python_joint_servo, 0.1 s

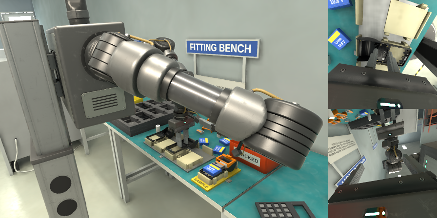R joints 55 60 -92 104 1 46 54, 440 -175 214, 0 100 0, -100 0 0, 110. L joints 85 -7 -117 99 -64 -8 -69, 391 -15 54, 0 0 -100, -99 -11 0, 26. Torso joints 685. Base. Camera -94 -799 553, 43 84 -34, 87 -48 -8
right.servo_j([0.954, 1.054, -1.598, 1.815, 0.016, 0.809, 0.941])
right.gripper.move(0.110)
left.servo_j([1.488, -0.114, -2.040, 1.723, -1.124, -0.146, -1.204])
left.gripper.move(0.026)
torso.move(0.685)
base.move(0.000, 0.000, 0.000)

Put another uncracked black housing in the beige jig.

left.servo_j([1.479, -0.115, -2.046, 1.714, -1.119, -0.151, -1.212])
left.gripper.move(0.017)
